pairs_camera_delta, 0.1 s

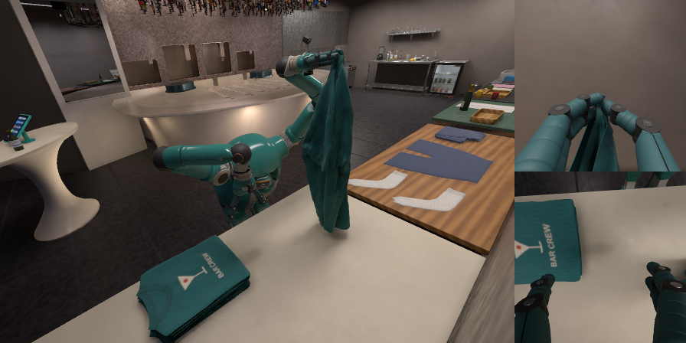R -39 147 879, 6 87 48, 78 -35 52, 126, tips 0 -75 146, 12 74 147, -12 74 147. L 245 -357 719, 59 20 -78, -79 34 -51, 0, tips 0 11 146, 12 -4 146, -12 -7 148. Base. Camera 788, -6 -87 -48

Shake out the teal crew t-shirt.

R: position x=+0 y=+0 z=+0 | L: position x=-29 y=+18 z=-30 rotation rx=+0.2 ry=+2.2 rz=+1.2 thumb thumb_x=+0 thumb_y=-29 thumb_z=-17 index index_x=+0 index_y=+20 index_z=-12 middle middle_x=+0 middle_y=+24 middle_z=-13 | base forward=+0 left=+0 turn_left=+0.0
